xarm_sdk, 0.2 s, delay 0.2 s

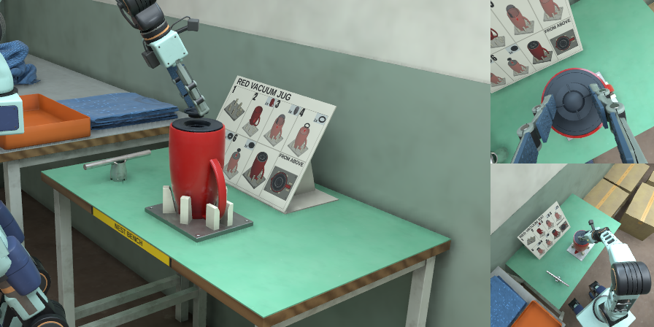R 471 -207 1010, 50 -1 -86, 0 -100 1, 55. Base. Camera -118 -1653 1391, 43 85 -32, 90 -44 5
arm.set_servo_cartesian([471.5, -206.5, 1010.3, 179.4, -30.2, 0.5])
arm.set_gripper_position(338)
base.move(0.0, 0.0, 0.0)

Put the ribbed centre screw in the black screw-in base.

arm.set_servo_cartesian([475.1, -204.9, 996.6, 179.4, -30.2, 0.6])
arm.set_gripper_position(260)
base.move(0.0, -0.2, 0.0)
